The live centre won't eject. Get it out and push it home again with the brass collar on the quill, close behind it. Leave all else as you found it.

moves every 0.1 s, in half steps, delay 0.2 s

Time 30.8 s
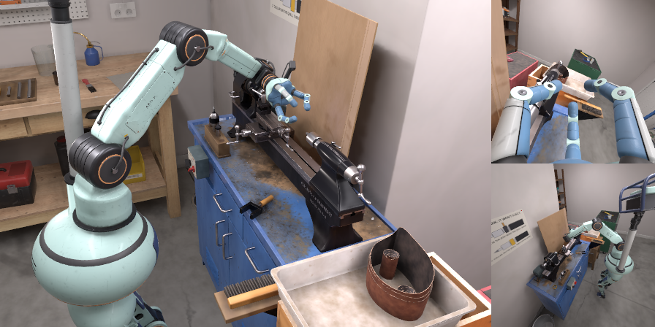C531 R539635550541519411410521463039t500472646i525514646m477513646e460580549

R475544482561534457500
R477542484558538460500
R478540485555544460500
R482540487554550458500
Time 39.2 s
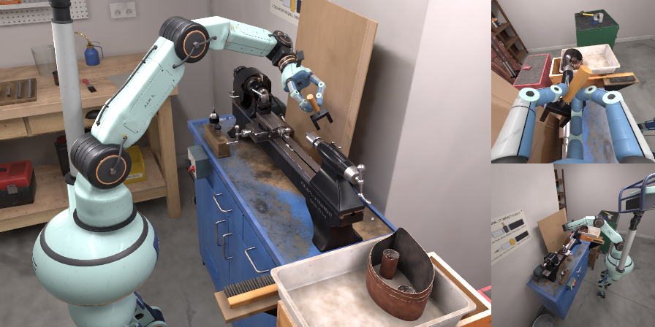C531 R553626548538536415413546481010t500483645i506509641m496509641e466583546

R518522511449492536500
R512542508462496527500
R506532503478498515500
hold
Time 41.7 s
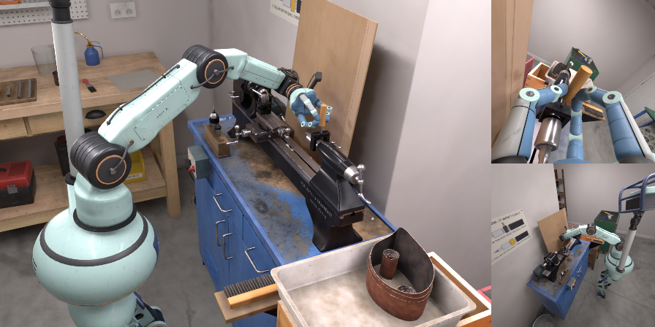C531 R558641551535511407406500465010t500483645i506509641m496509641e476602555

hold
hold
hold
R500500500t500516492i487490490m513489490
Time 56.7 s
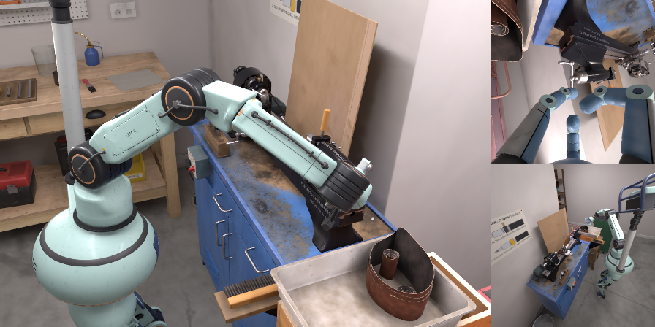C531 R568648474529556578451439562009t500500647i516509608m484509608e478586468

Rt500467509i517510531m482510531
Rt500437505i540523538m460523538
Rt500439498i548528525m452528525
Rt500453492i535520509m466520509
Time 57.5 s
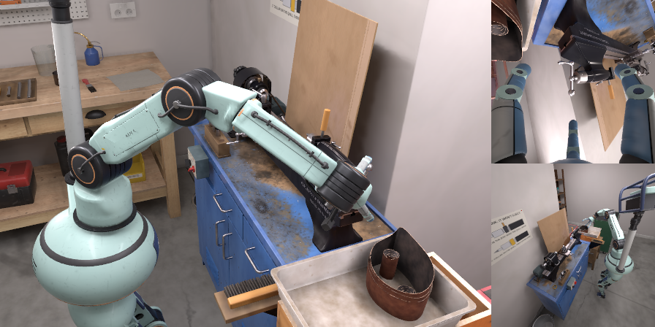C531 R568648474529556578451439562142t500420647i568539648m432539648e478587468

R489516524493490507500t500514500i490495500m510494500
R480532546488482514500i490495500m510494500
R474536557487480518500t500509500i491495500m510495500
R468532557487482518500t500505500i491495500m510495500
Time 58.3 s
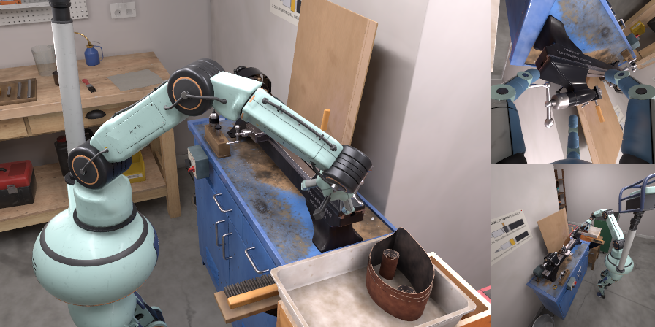C531 R557657492504569572452438562103t500437647i551529647m451529647e479583478

R460474557483510511500t500508500i490494500m510494500
R467464558477512505500t500508500i490494500m510494500
R478456561469506496500t500508500i490494500m510494500
R489456562462494489500t500508500i489494500m511494500
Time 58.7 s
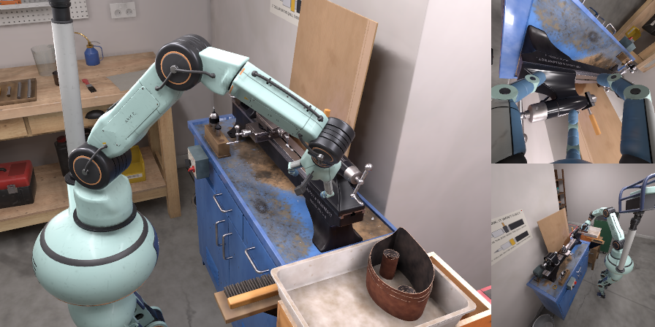C531 R548653504502579562463443574079t500447647i540523647m462522647e469571489

R498456562457480480500t500511500i489494500m511494500
R505456561453470476500t500512499i490494499m505497499
R508458561453460476500t500513499i495497499m505497499
R511464558453452478500t500513500i496498500m503498500
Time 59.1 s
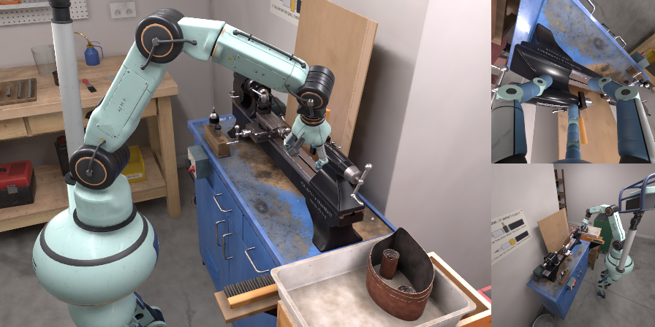C531 R547644517508593535447474581052t500460647i527516647m474515647e458562501

R512472554453448481500t500503499i494497498m506497498
R514476553452446484500t500512496i480489492m519489492
R515478549451446488500t500505498i495497498m505497498
R515480546451448491500t500515496i488492494m513492494
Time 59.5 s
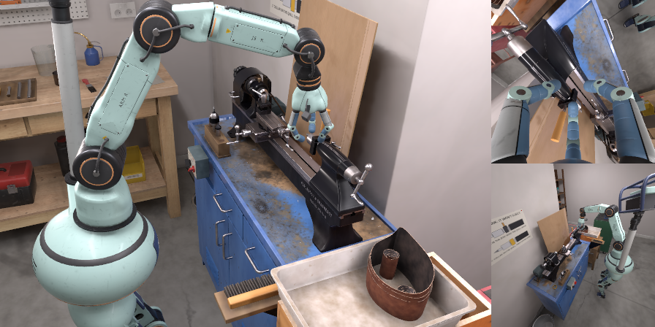C531 R550637529515599505418510557032t500471645i518511644m482511644e455562510

R517482547449448492500t500498503i511506505m489506505
R518484546448452494500i510506504
R518484546445456497500t500493503
R517486544443460498500
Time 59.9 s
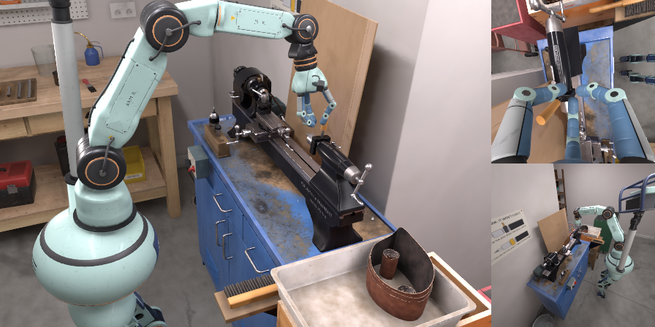C531 R554633538524594475405529515029t500476646i519511645m482511645e458565520

R514490544442466499500
R513494543441470501500
R508500541439478502500
R504504540441484501500
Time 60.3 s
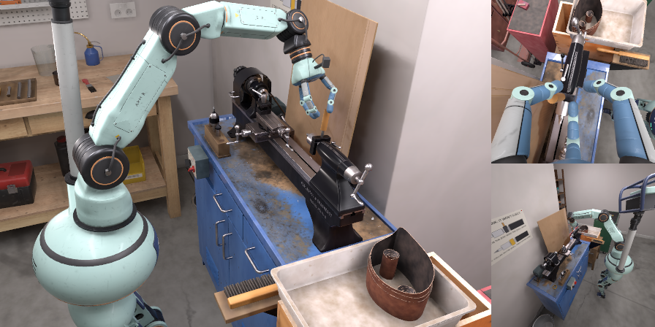C531 R557630547535577446407527476038t500473647i523514646m477513647e462572533

R499510540439490499500
R493514539439494496500
R489522538441498495500
R487528533442500494500
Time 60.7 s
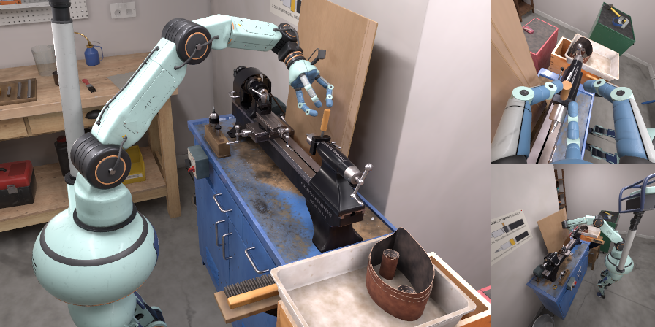C531 R557630555541547422409512459038t500473647i523514646m477513647e467583547

R488540517449502492500
R493548501458504493500
R497534494475504493500
hold
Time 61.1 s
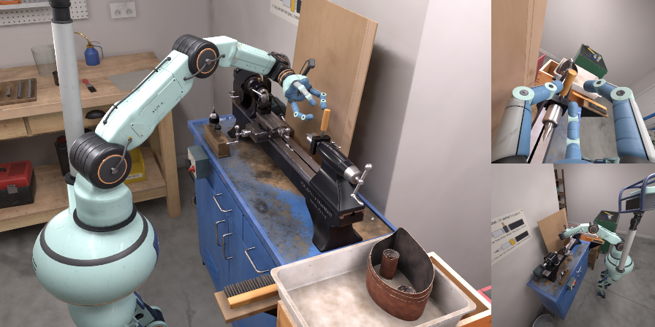C531 R555637559542513410410501457038t500473647i523514646m477513647e471597557

hold
hold
hold
hold
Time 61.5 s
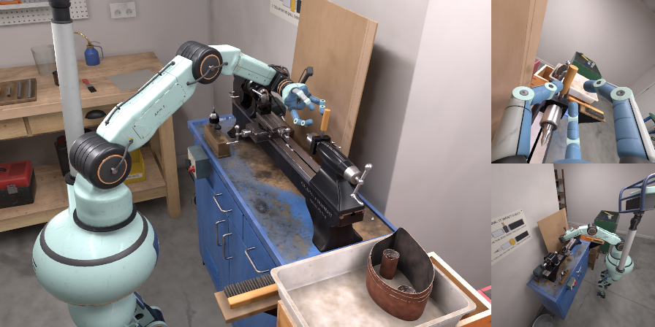C531 R555638558542509410409501458038t500473647i523514646m477513647e472599558

R500502497
hold
R501500499
hold
R500500500499500501500
hold
R504506496499500501500
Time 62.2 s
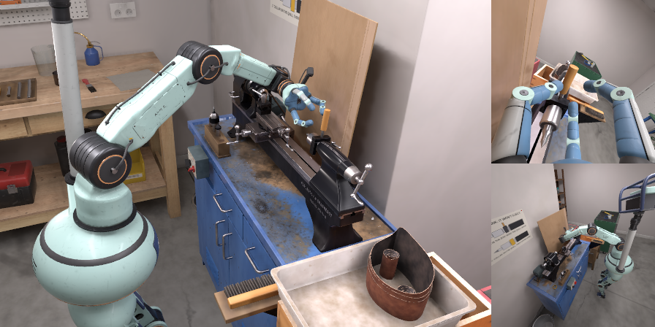C531 R555638558542509410409500458038t500473647i523514646m477513647e472599557

R509514489497500506500
R513520482493500510500
R515520478491498511500
R516516477491498508500
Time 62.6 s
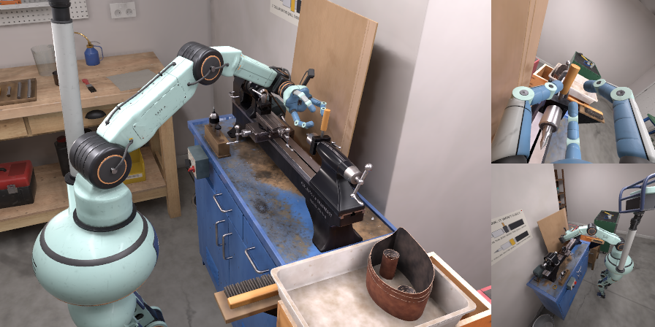C531 R556640556541508409409497458038t500473647i523514646m477513647e473600557

R514508474
R508506479499500501500
R505502490
Rm499500500
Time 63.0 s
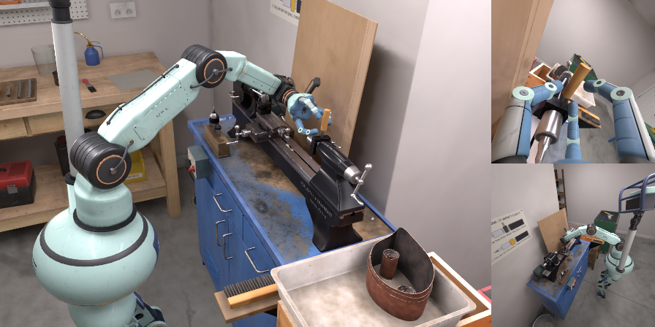C531 R559643551542505409410490458038t500473647i523514646m477513647e475601555

hold
Rt500505500i497498500m504497500
hold
Rt500505500i496498500
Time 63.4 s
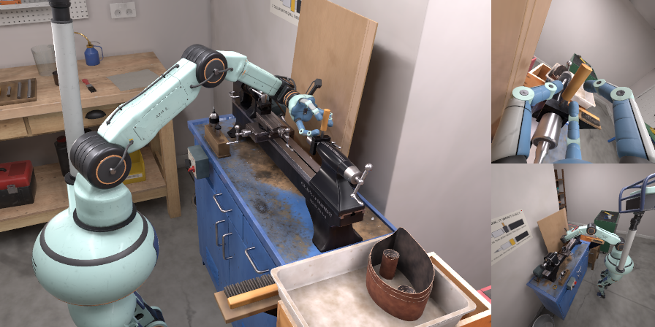C531 R559643551542506409410490458036t500474647i523513646m479513646e475601555

Rt500505500i496498500m504497500
Rt500505500i496498500m504497500
Rt500501500i496497500m500499500
Rt500502499i500499500m501499499
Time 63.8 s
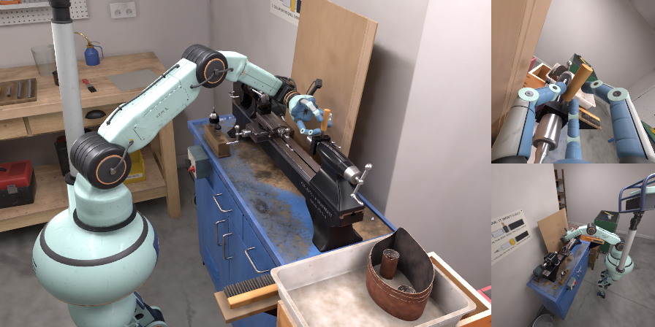C531 R559644550542506409410490458025t500480647i518511647m483511647e475601555

Rt500514493i486491492m516490491
Rt500526485i472483480m530482478
Rt500533478i465479470m536478468
Rt500532479i474481475m527480474
Rm525479475
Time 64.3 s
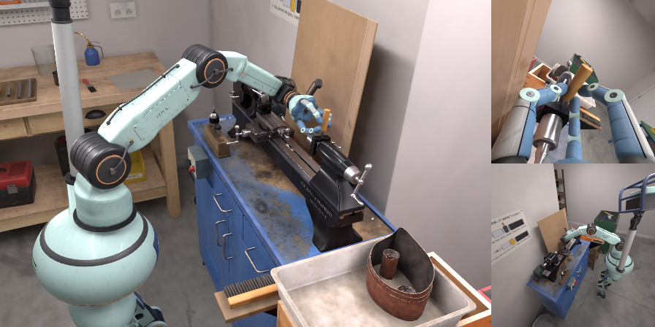C531 R559644550542505409410490458010t500482646i507509642m495509642e475601555

Ri475480476
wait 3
R500480500
R503458500
R503448500
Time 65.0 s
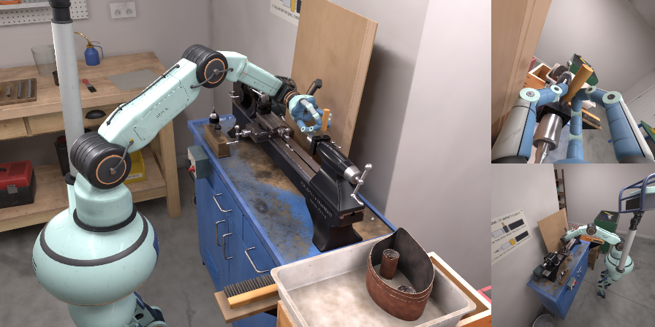C531 R559643550542505409410490458010t500482645i506509642m496509642e475600555

R503448500499500501500
R499444499498500504500
R487446495500500511500
R459472491500502530500
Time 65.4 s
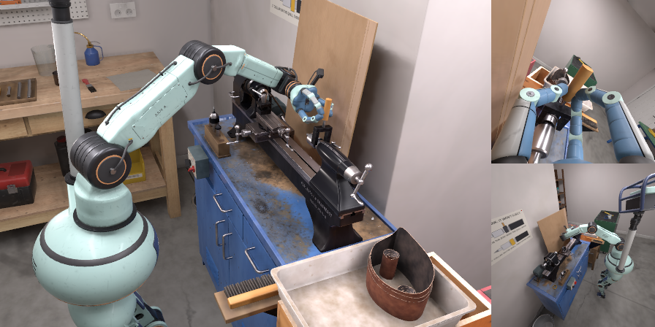C531 R560632551542506409410489458010t500483645i506509642m496509642e473596553

R433508486503500547500
R430540492515496549500
R435560500528494542500
R446572509540496531500
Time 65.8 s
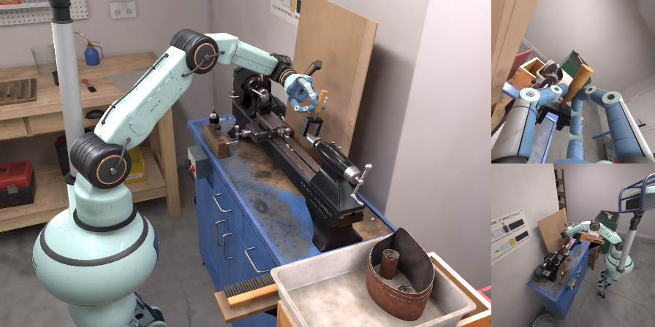C531 R550630548539517410416468457010t500483645i506509642m496509642e466584549

R453574517547498524500
R455576520553502522500
R457576518555508518500
R458576517556514513500
